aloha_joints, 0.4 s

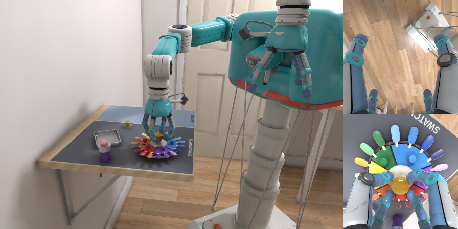R joints 86 10 -84 52 -90 78 -167, 522 5 58, -1 0 -100, 71 71 -1, 35, tips 0 -25 123, 24 0 123, 0 24 123, -24 0 123. L joints 79 71 -51 132 -72 99 -10, 323 238 264, -1 -1 -100, 0 -100 1, 126, tips 0 73 123, 73 0 123, 0 -73 123, -73 0 123. Torso joints 445. Base. Camera 750 584 383, -39 -84 -38, -91 41 3
[1.373, 1.244, -0.888, 2.303, -1.256, 1.729, -0.172, 1.00, 0.000, 0.073, 0.123, 0.073, 0.000, 0.123, 0.000, -0.073, 0.123, -0.073, 0.000, 0.123, 1.498, 0.176, -1.460, 0.909, -1.563, 1.357, -2.907, 0.28, 0.000, -0.025, 0.123, 0.024, 0.000, 0.123, 0.000, 0.024, 0.123, -0.024, 0.000, 0.123, 0.445, 0.000, 0.000, 0.000]

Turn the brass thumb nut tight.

[1.373, 1.244, -0.888, 2.303, -1.256, 1.729, -0.173, 1.00, 0.000, 0.073, 0.123, 0.073, 0.000, 0.123, 0.000, -0.073, 0.123, -0.073, 0.000, 0.123, 1.497, 0.177, -1.460, 0.910, -1.562, 1.357, -2.855, 0.20, 0.000, -0.018, 0.123, 0.019, 0.000, 0.123, 0.000, 0.019, 0.123, -0.018, 0.000, 0.123, 0.445, 0.000, 0.000, 0.000]
